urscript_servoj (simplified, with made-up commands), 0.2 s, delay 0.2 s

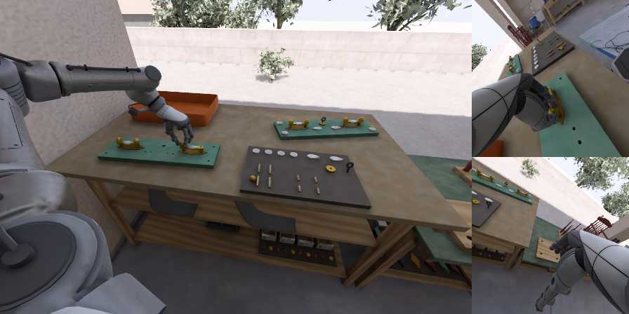R joints 16 136 -14 127 109 -36 36, 501 -450 254, 0 0 -100, 100 0 0, 104, tips 9 -10 133, 25 112 135, 7 113 135, -11 113 131. L joints 82 96 -93 90 141 -59 -70, 555 531 64, 1 1 -100, -44 90 1, 11, tips 16 -37 134, 26 -64 136, 7 -65 135, -11 -47 60. Torso joints 572. Base. Head 29 39. Camera 128 43 482, 68 38 -63, 49 -87 0
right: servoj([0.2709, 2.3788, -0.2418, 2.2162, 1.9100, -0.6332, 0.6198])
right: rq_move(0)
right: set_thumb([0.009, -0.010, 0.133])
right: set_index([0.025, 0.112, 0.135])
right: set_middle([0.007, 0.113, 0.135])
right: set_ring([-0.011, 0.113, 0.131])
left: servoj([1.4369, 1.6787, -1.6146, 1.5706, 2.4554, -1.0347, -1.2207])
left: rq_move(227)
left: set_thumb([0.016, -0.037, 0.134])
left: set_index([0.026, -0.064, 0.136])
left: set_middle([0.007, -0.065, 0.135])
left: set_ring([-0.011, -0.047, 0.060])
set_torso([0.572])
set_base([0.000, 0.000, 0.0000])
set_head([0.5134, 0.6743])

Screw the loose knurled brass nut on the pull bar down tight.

right: servoj([0.2761, 2.3801, -0.2462, 2.2180, 1.9119, -0.6330, 0.6183])
left: servoj([1.3741, 1.4279, -1.4678, 1.2309, 2.4308, -1.6619, -1.9115])
left: rq_move(255)
left: set_thumb([0.016, -0.051, 0.129])
left: set_index([0.024, -0.055, 0.133])
left: set_middle([0.006, -0.058, 0.133])
set_base([0.000, 0.000, -0.0001])
set_head([0.5107, 0.6748])
